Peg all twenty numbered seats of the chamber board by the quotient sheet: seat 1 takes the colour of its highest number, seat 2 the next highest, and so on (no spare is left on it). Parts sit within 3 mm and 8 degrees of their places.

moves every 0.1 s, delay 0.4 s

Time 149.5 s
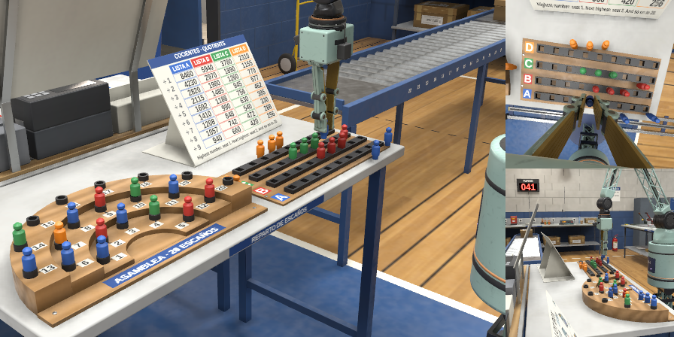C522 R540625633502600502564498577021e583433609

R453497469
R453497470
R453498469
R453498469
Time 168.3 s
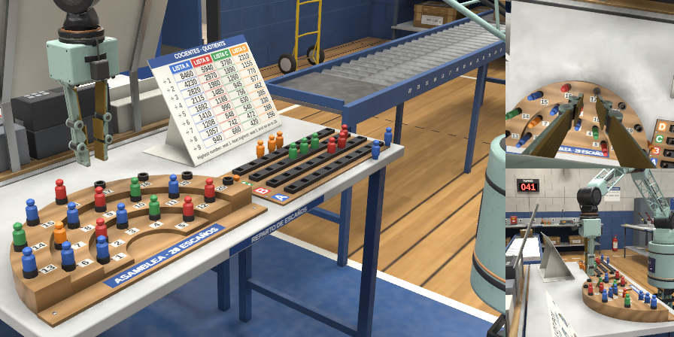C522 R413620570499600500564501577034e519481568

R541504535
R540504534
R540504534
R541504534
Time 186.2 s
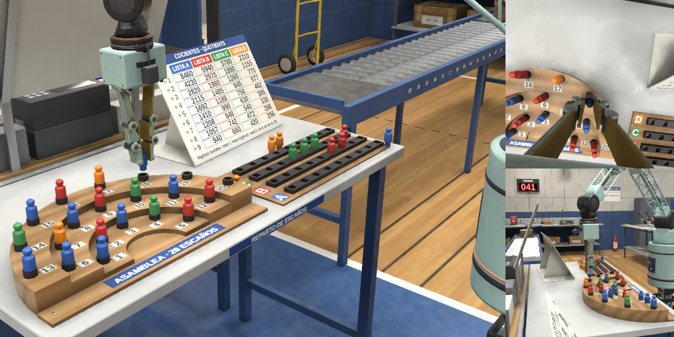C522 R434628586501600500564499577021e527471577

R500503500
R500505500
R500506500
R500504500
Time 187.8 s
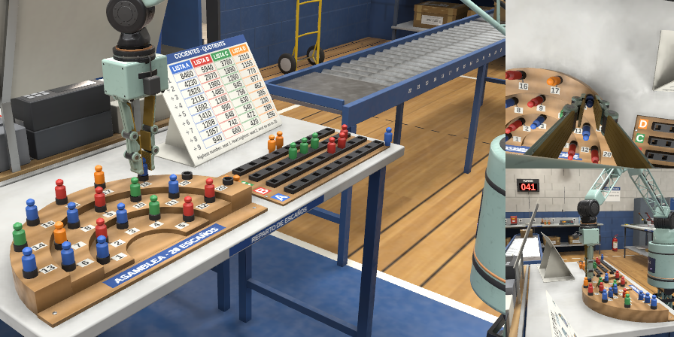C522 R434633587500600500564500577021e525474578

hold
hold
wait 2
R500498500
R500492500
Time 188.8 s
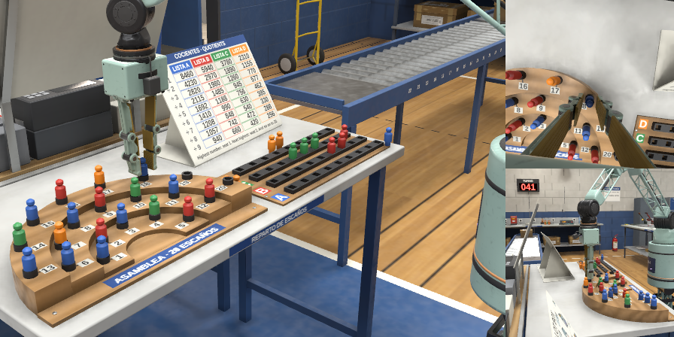C522 R434633587500600500564500577034e525474578

R533488518
R542499523
R547503526
R548505527
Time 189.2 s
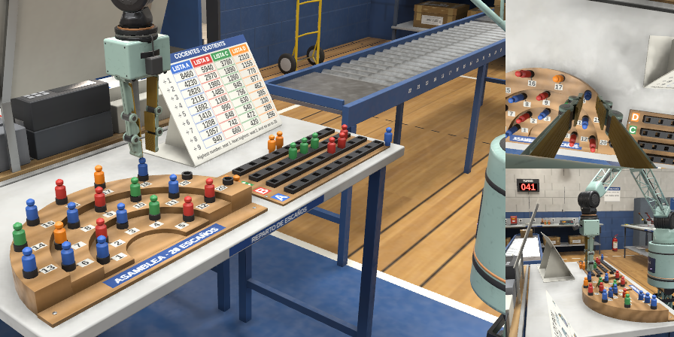C522 R437621588499600500564500577034e530467578

R548504527
R548504526
R548505526
R548505527
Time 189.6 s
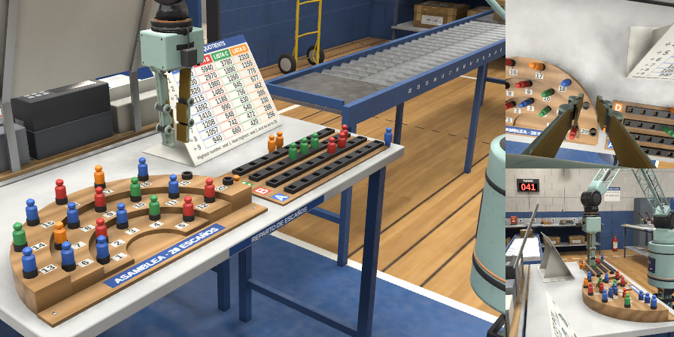C522 R455620598499600500564501577034e541457583

R548505527
R548504527
R548505526
R548505526
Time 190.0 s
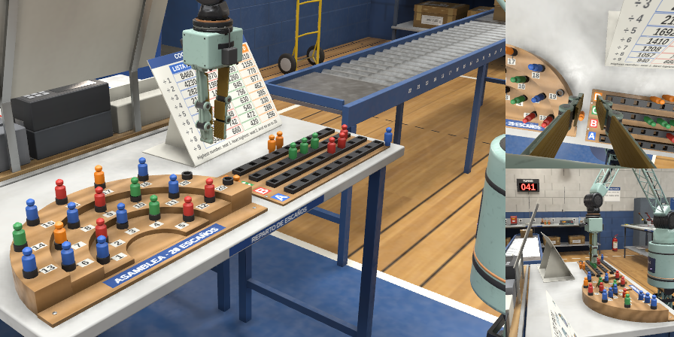C522 R477622610498600499564502577034e551449591

R548505527
R548505527
R548504526
R548504526
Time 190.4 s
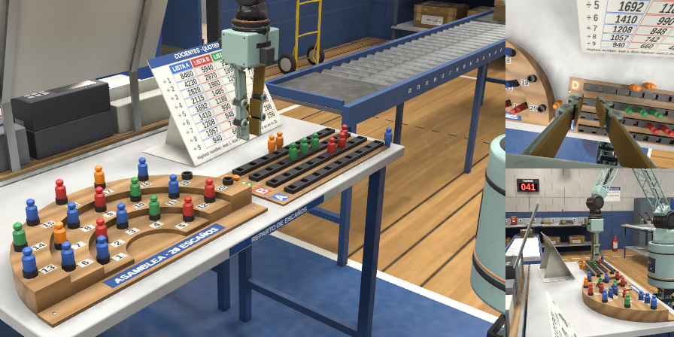C522 R498625622498600499564502577034e561443599

R548505527
R548505527
R548505527
R544506525
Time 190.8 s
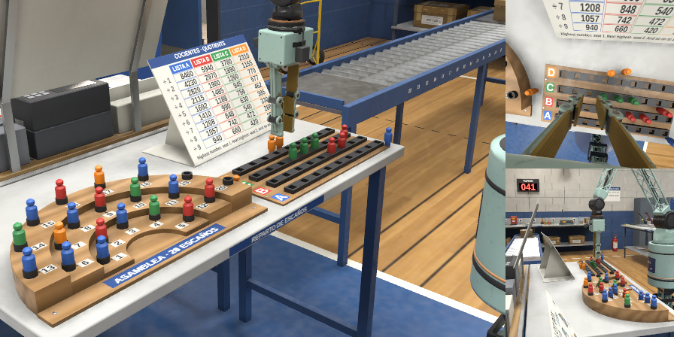C522 R519626634498600499564502577034e570439607

R538508521
R527510515
R516510509
R507507504
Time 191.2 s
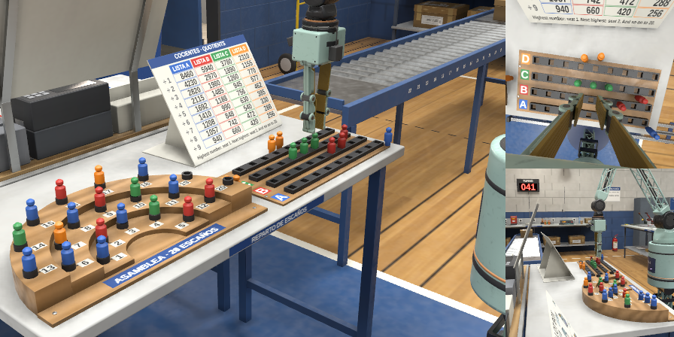C522 R540629646498600499564502577034e580437617

hold
hold
hold
R500512500
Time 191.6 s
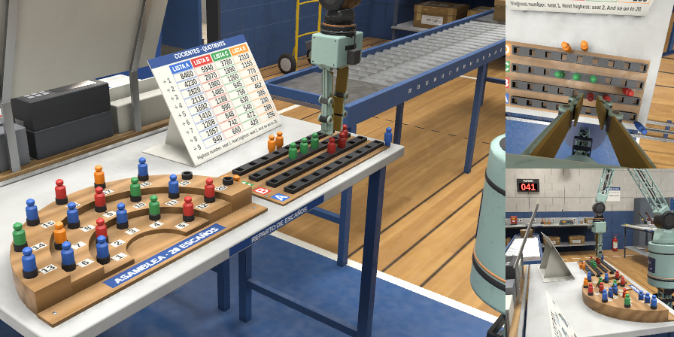C522 R550632652499600499564501577034e584438624

R500524500
R499527501
R500521500
R500512500
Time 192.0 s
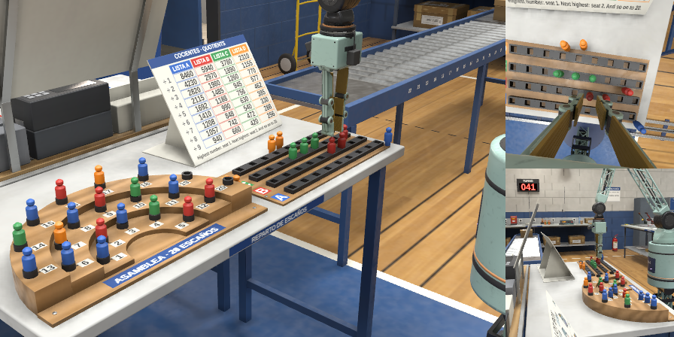C522 R550633652500600500564500577034e583438624

hold
hold
hold
R500500500500500500481
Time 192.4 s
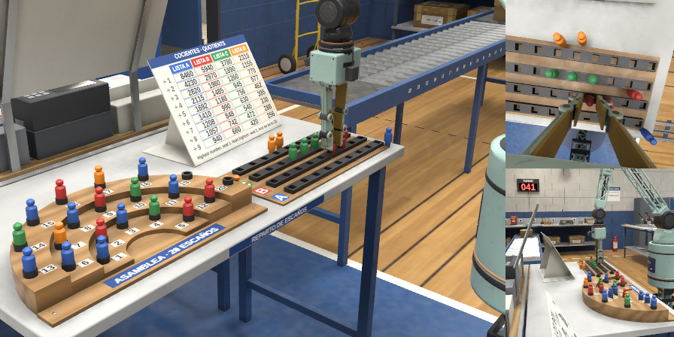C522 R550644652501600499564500577034e576445630

R500500500
hold
hold
R500499500
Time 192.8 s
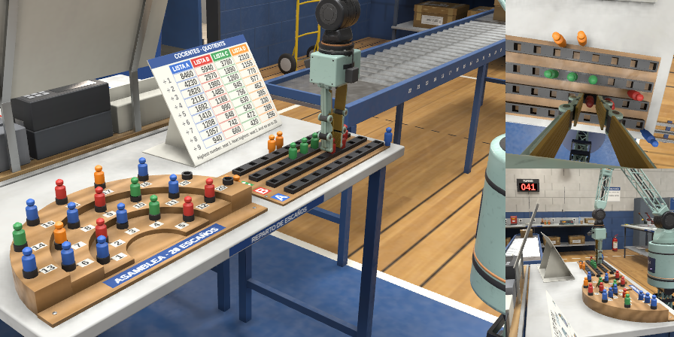C522 R550644652500600500564500577034e575446631

R500492500
R500483500500500500490
R497472498
R491467494500500500500
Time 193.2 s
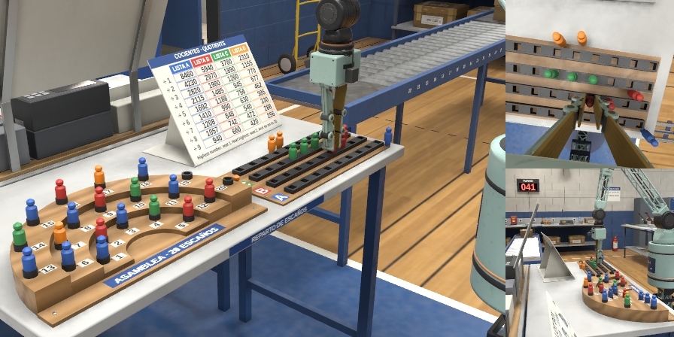C522 R550644652500600500564500577021e575446631

R478472484
R464481475
R456489471
R454492469
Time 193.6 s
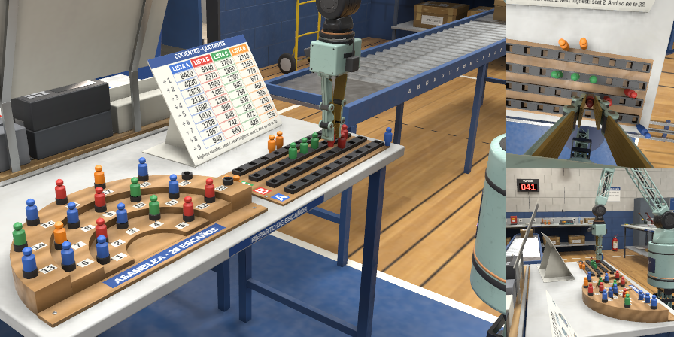C522 R549635651500600500564500577021e580441626

R453495468
R453497467
R453498468
R453498468
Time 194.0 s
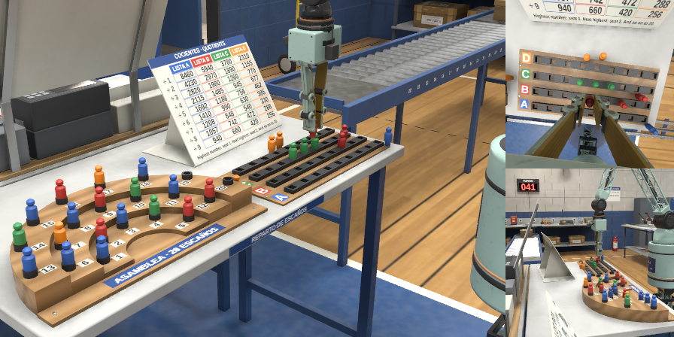C522 R534626640502600502564498577021e579436613

R453498467
R453499467
R453499468
R453498468
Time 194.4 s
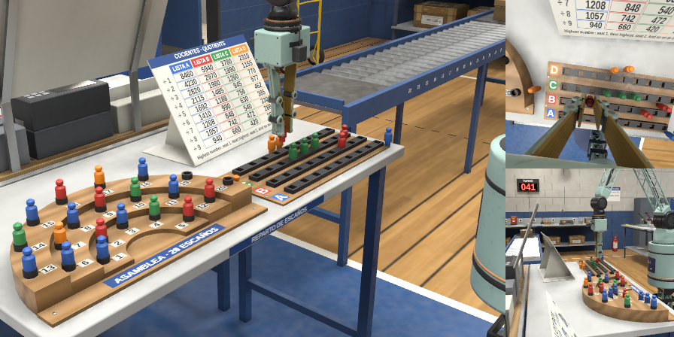C522 R513625626502600502564498577021e569439603

R454499467
R453499468
R452499468
R453500469
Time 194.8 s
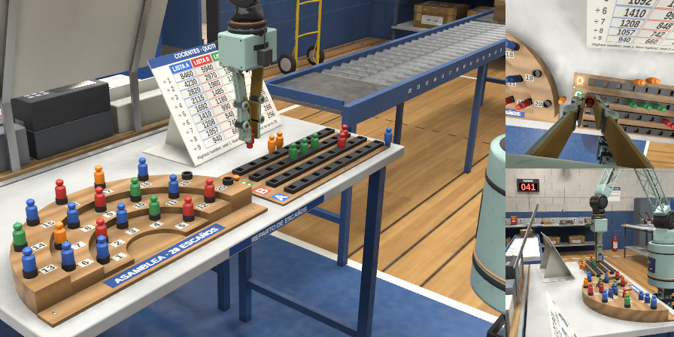C522 R493623612502600501564498577021e560443593

R458504471
R465508476
R478514485
R490516493
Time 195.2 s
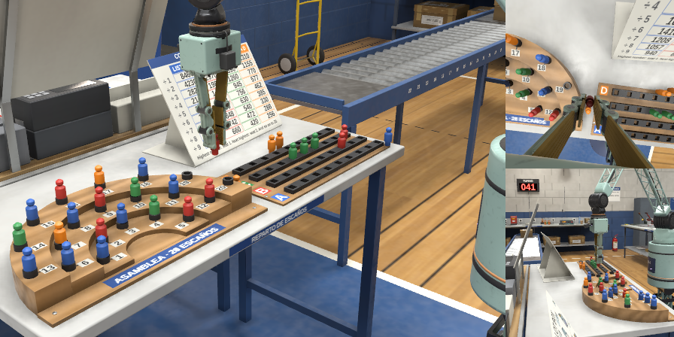C522 R472622598502600501564498577021e550449585

R497511498
hold
hold
hold
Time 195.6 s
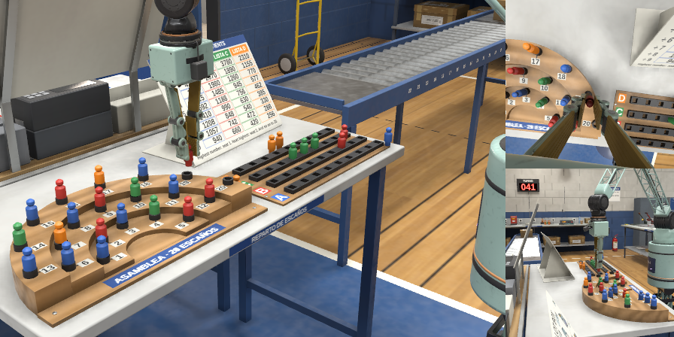C522 R460626589502600501564498577021e541456579

R500501500
R500503500
R500504501
R500505501
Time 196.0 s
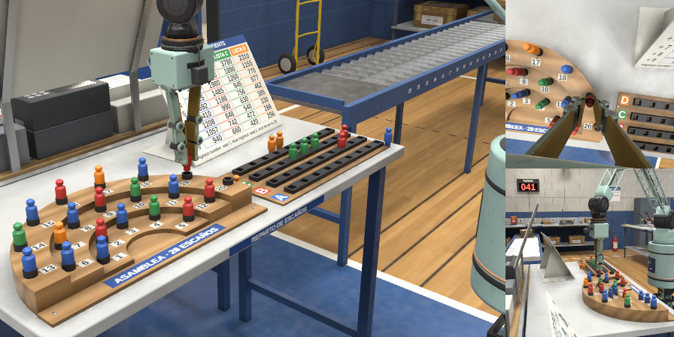C522 R459628589500600500564500577021e540457579

R500504500
R500504500
R500504500
R500505500
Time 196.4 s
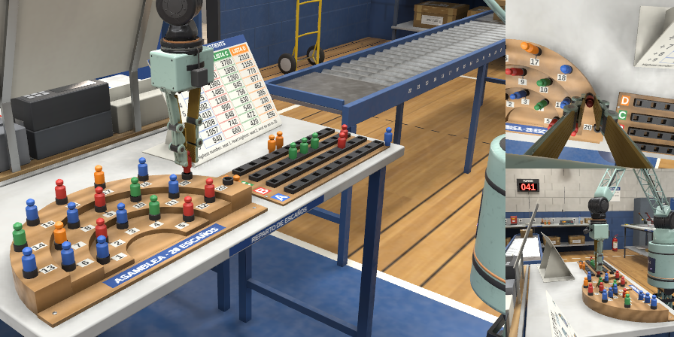C522 R459629589500600500564500577021e539458579

R500506500
R500505500
R500504500
hold
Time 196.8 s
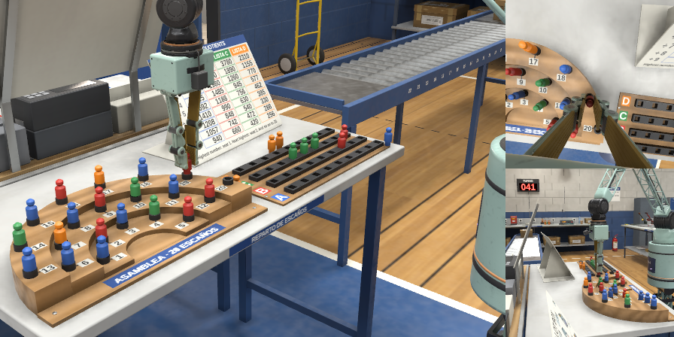C522 R459631589500600500564500577021e538459579

hold
R500501500500500500513
hold
hold
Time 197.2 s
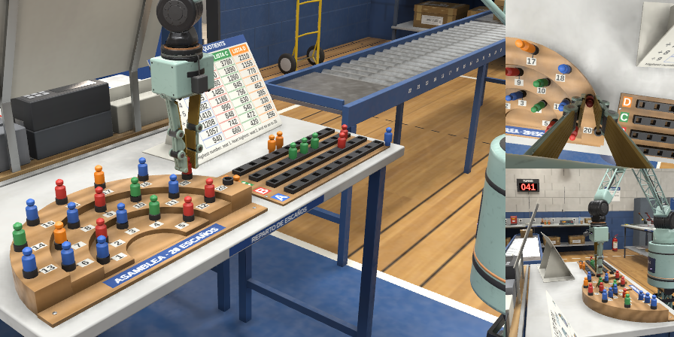C522 R459633589500600500564500577021e537460580

hold
R500499500
R500493500
R501484501
R502472502
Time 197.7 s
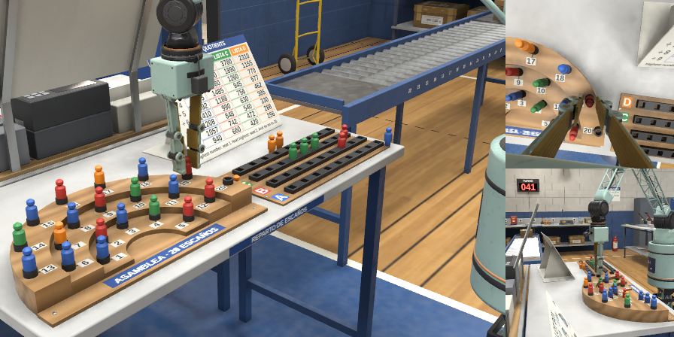C522 R459633589500600500564500577034e537460580

R506467505
R517476513
R528490523
R536501529
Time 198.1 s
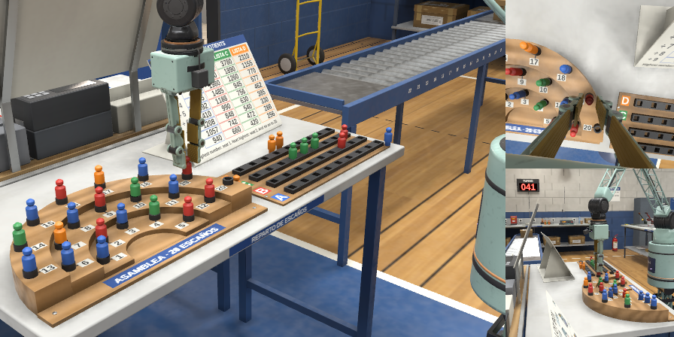C522 R460628589500600500564500577034e539458579

R541505533
R542508534
R542508534
R543507534
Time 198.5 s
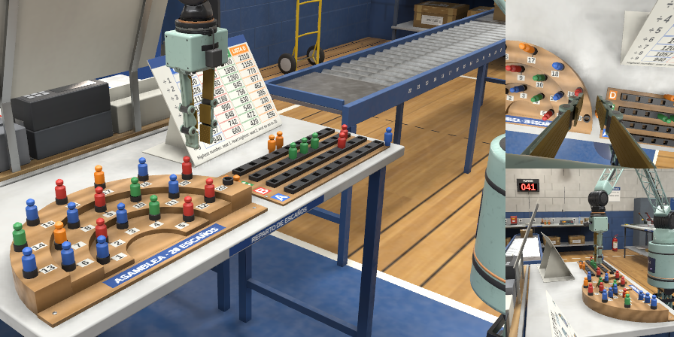C522 R468620597499600500564501577034e548450582

R543507534
R542507534
R542507534
R542508534
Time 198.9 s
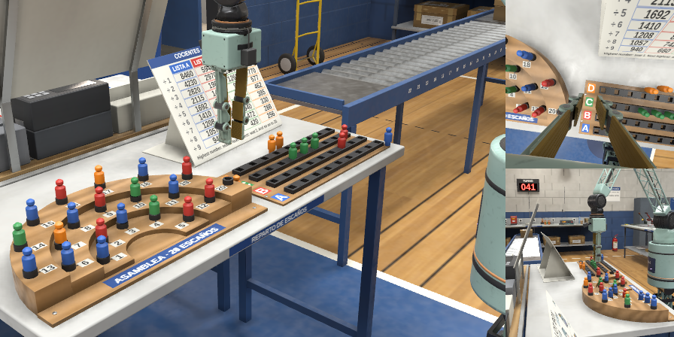C522 R487623611499600499564502577034e556445592

R542508533
R539509531
R533510527
R523511519
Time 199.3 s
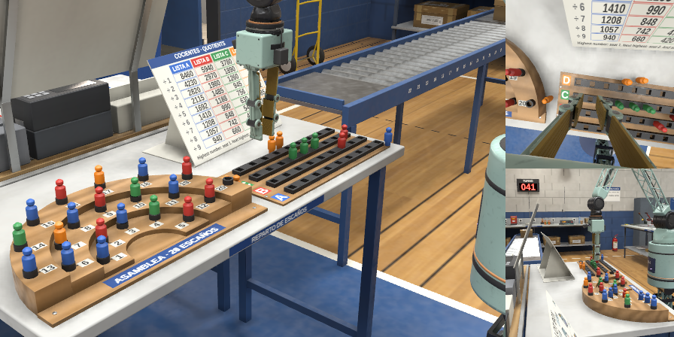C522 R506626627498600499564502577034e564442602

R514510510
R505506504
hold
R500500500
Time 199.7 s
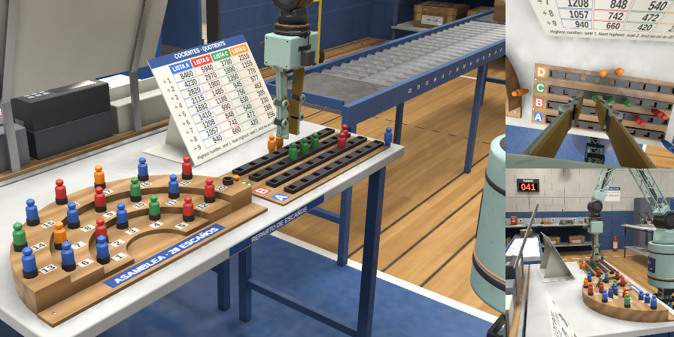C522 R521630639499600499564502577034e570441612

hold
R500503500
R500513500
R500523500
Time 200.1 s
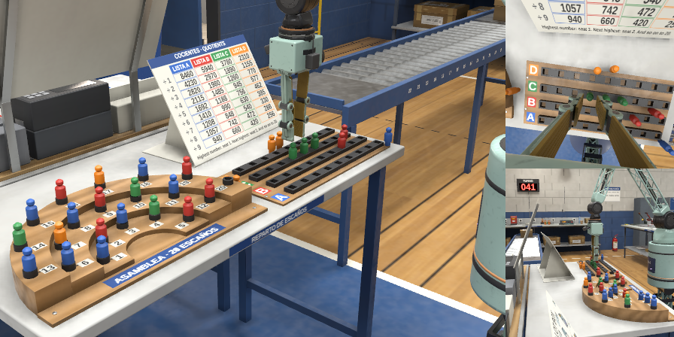C522 R524633641500600500564501577034e570442615

R500526501
R500521500
R500512500
hold
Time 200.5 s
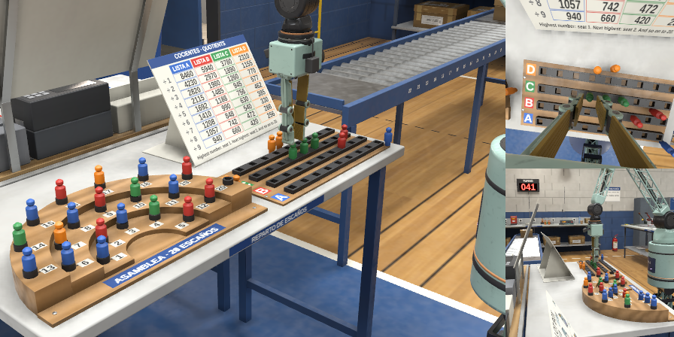C522 R524636641500600500564500577034e568444616

hold
hold
R500500500500500500481
hold
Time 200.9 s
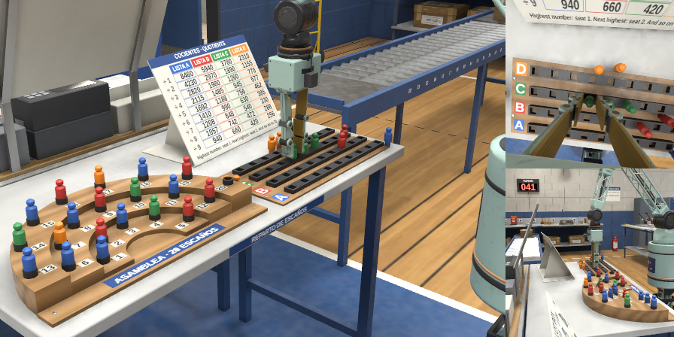C522 R524644641500600500564500577034e561450619

hold
hold
hold
hold
R500499500
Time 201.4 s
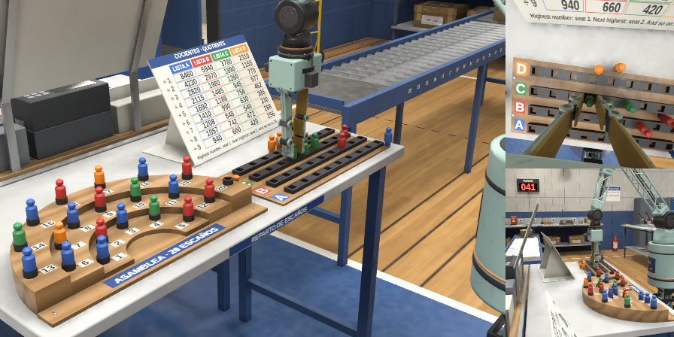C522 R524644641500600500564500577027e562450619

R500492500500500500490
R500484499
R498473496
R494467491
R485473478
R475484465
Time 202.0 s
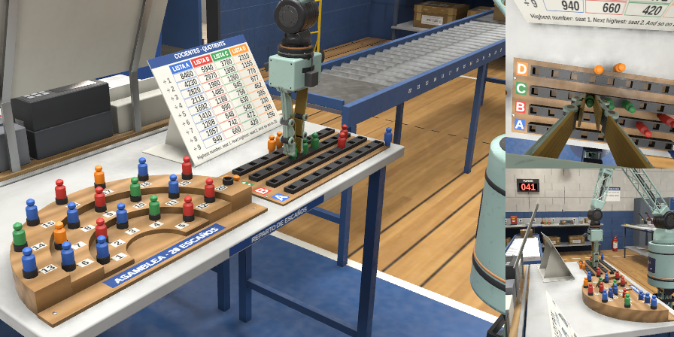C522 R524643641500600500564500577021e563449619

R470492458
R469493455
R468494454
R468494453
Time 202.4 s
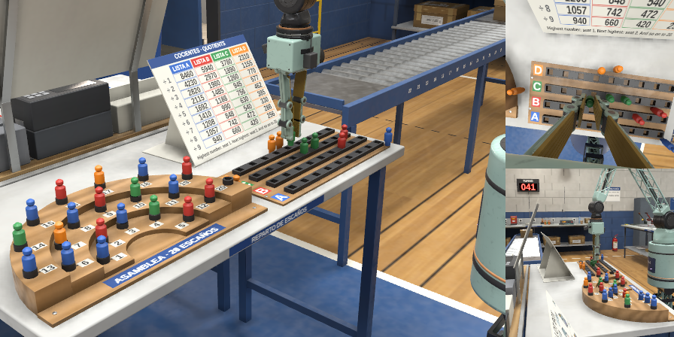C522 R521630636499600500564500577021e569441611

R469494454
R468495454
R468494453
R469495454
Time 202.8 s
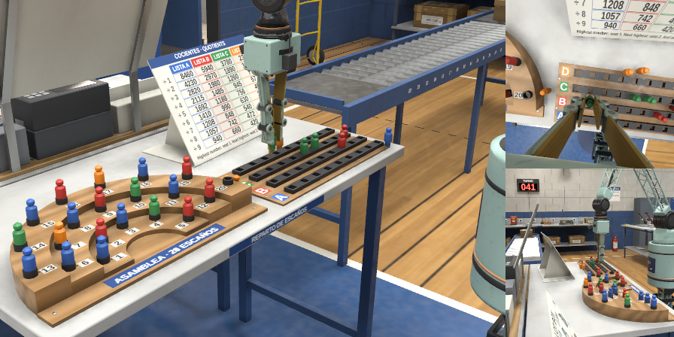C522 R507627617501600502564498577021e564441596

R472500459
R477506466
R485512478
R493514490
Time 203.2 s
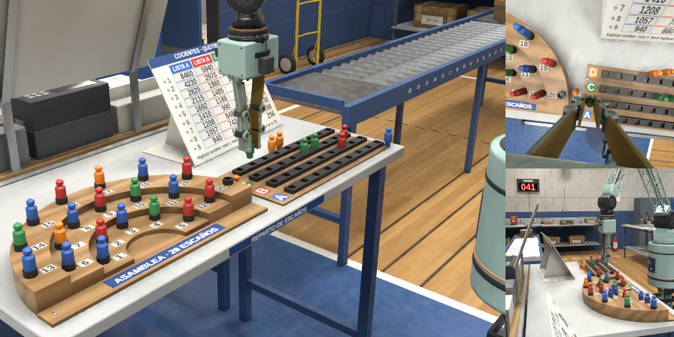C522 R494624597501600502564498577021e558442583

R497510498
hold
hold
R500500500
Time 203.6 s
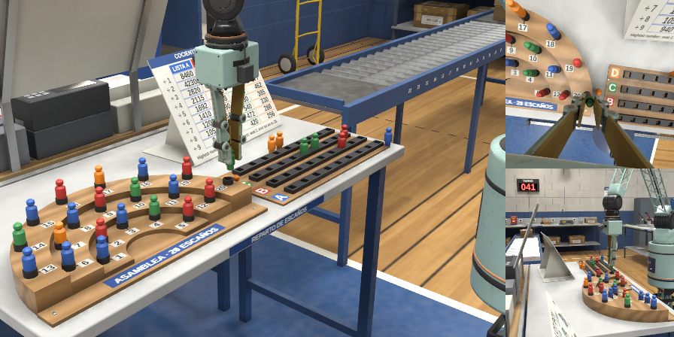C522 R484626582501600502564498577021e552446575

hold
R500502500
R500504500
R500505500
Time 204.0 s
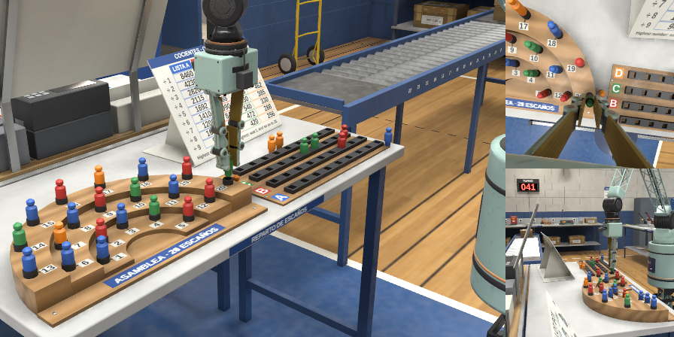C522 R484628582500600500564500577021e551447575

R500505500
R500504500
R500504500
R501504500
